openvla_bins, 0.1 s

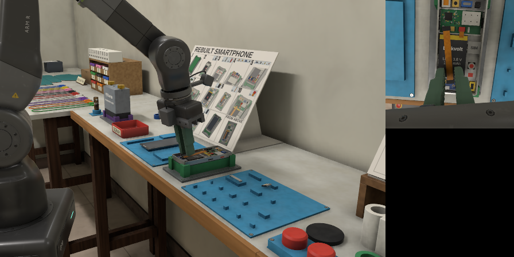R -14 48 881, 16 91 39, 64 21 -74, 13. Camera 333, 0 -96 -27

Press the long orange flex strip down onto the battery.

128 129 128 128 128 128 29
